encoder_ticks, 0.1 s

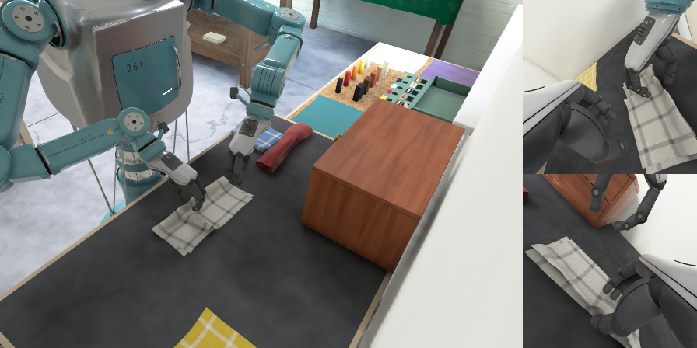R joints 47 48 -73 132 6 -79 73, 434 -148 33, 16 2 -99, 98 12 16, 36, tips 15 22 124, 21 73 125, 4 73 125. L joints 86 19 -88 88 83 -48 -6, 510 -49 106, 1 -5 -100, -29 95 -6, 35, tips 15 -22 124, 21 -72 126, 4 -72 125. Torso joints 276. Base. Camera 925 -550 687, -43 61 -67, 78 62 6
2587,2594,1218,3552,2120,1147,2879,36,15,22,124,21,73,125,4,73,125,3030,2269,1051,3045,2988,1506,1975,35,15,-22,124,21,-72,126,4,-72,125,276,0,0,2048

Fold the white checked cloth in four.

2623,2633,1230,3569,2209,1206,2807,50,15,14,124,21,79,125,4,79,125,3028,2257,1049,3034,2989,1504,1962,49,15,-15,124,21,-79,126,4,-79,125,276,0,0,2048
